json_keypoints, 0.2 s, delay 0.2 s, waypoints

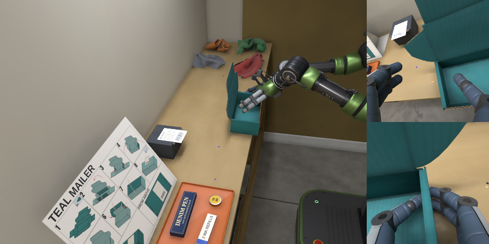R 563 -124 889, 80 -5 -60, -4 -100 2, 4, tips 0 -13 143, 12 9 146, -12 9 146. L 514 100 1006, 74 19 -64, -12 -91 -40, 85, tips 0 52 146, 12 -50 147, -12 -50 147. Base. Camera 388 1133 1674, 30 -76 -58, -95 -30 -10
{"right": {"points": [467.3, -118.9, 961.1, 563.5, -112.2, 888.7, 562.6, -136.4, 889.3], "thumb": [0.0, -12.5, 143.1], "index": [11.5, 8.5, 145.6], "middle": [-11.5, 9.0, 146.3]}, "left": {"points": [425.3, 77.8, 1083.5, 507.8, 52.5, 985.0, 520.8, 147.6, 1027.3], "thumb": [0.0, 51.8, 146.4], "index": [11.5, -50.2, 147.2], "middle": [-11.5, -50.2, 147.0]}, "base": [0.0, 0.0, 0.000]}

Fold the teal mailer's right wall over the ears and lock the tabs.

{"right": {"points": [500.0, -118.8, 962.1, 595.7, -113.8, 889.2, 594.9, -133.8, 889.6], "thumb": [0.0, -0.6, 138.2], "index": [11.5, -0.4, 142.0], "middle": [-11.5, -2.9, 141.2]}, "left": {"points": [458.1, 130.5, 1101.5, 545.7, 112.1, 993.2, 589.0, 179.6, 1115.3], "thumb": [0.0, 96.0, 132.3], "index": [11.5, -94.9, 133.5], "middle": [-11.5, -94.7, 133.3]}, "base": [0.2, 0.0, 0.000]}
